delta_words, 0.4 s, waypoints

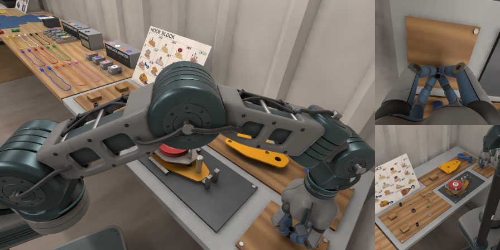R 280 509 273, 0 100 0, -12 0 99, 14, tips 0 -17 157, 17 0 157, 0 16 158, -16 0 157. Base. Camera 540, 3 60 80, 100 -5 0

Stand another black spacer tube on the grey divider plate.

R left 47 up 49 away 41 cw 2 close 13t500506497i492500496m500489495r508500496 B500500500
